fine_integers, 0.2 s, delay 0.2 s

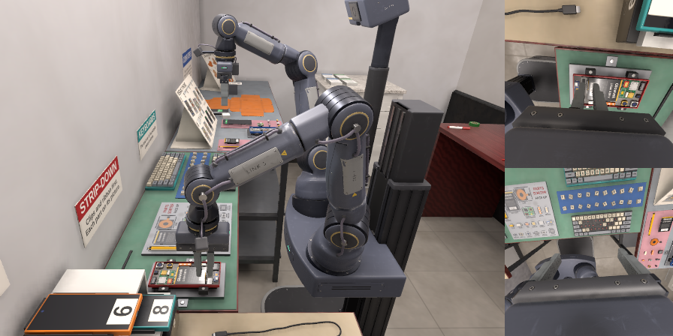R 395 -206 325, 0 0 -100, 0 -100 0, 110. L 424 328 58, 0 0 -100, 100 -1 0, 14. Base. Camera 355 907 604, -5 -90 -44, -100 4 3
39497,-20595,32465,-31412,20,26,11000,42353,32776,5807,22323,22038,-31,1393,0,0,0

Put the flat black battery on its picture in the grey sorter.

39478,-20617,32471,-31410,20,6,11000,42260,32692,4763,22331,22031,-28,1393,-9,6,1
